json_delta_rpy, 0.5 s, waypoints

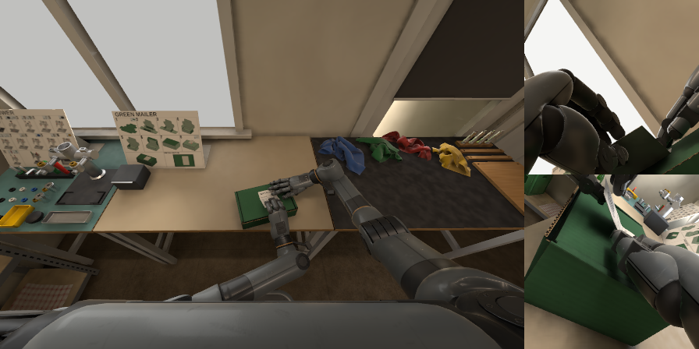R 555 -134 839, 0 25 -97, -6 97 25, 30, tips 58 103 74, 33 143 96, 6 155 99, -22 145 96. L 463 -48 919, 86 26 -44, -42 -11 -90, 6, tips 17 -35 124, 24 -57 124, 6 -59 123, -13 -56 120. Base. Head 0 52. Camera 125 0 1548, 61 0 -79, 0 -100 0

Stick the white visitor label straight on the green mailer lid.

{"right": {"position": {"x": -0.1, "y": -1.2, "z": -2.5}, "rotation": {"roll": -1.0, "pitch": 0.0, "yaw": -0.1}, "grip": 0.27, "thumb": {"thumb_x": 0.1, "thumb_y": 0.0, "thumb_z": 0.0}, "index": {"index_x": 0.1, "index_y": -2.1, "index_z": 2.8}, "middle": {"middle_x": 0.0, "middle_y": -4.3, "middle_z": 4.4}, "ring": {"ring_x": 0.0, "ring_y": -1.0, "ring_z": 2.0}}, "left": {"position": {"x": -29.3, "y": 42.6, "z": 6.4}, "rotation": {"roll": -2.4, "pitch": 9.6, "yaw": -7.0}, "grip": 0.16, "thumb": {"thumb_x": 0.1, "thumb_y": 6.2, "thumb_z": -0.3}, "index": {"index_x": 0.7, "index_y": -4.4, "index_z": 0.0}, "middle": {"middle_x": 0.0, "middle_y": -2.4, "middle_z": 1.1}, "ring": {"ring_x": -0.5, "ring_y": -6.6, "ring_z": 0.9}}, "base": {"forward": 0.0, "left": 0.1, "turn_left": 0.0}, "head": {"pan": -0.1, "tilt": 0.0}}
